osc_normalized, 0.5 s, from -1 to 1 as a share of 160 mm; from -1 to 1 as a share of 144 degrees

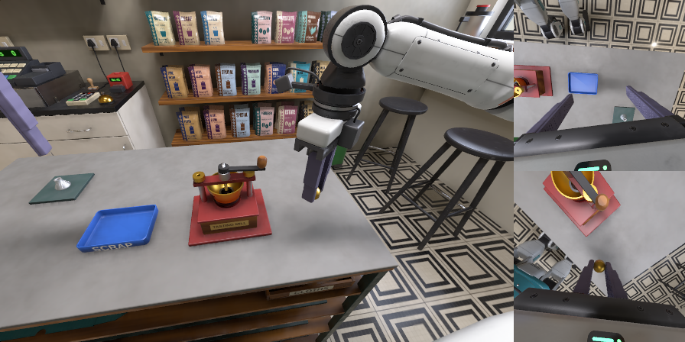R 384 -239 150, 0 0 -100, 49 -87 0, 27. L 530 270 265, 0 0 -100, 0 100 0, 128. Base. Camera 150 -30 434, 73 -27 -63, -35 -94 0

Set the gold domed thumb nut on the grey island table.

[-0.101, -0.128, -0.689, 0.001, 0.001, -0.026, 1.00, 0.000, 0.000, 0.000, 0.000, 0.000, 0.000, -1.00, 0.000, 0.000, 0.000]
